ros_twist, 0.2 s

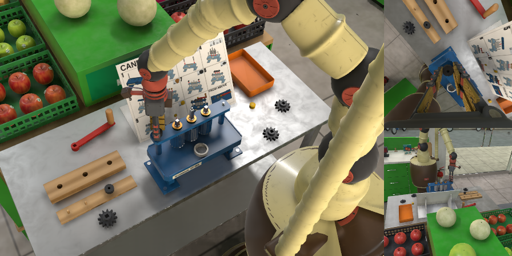R 489 239 225, 0 0 -100, 82 -57 -1, 29. Base. Camera -171 591 1233, 48 -36 -80, -56 -83 3

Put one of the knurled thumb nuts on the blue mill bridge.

twist: {linear: {x: 0.000, y: 0.000, z: 0.000}, angular: {x: 0.01, y: 0.01, z: -0.78}}
gripper: {position: 0.045}
cmd_vel: {linear: {x: 0.000, y: 0.000}, angular: {z: 0.00}}
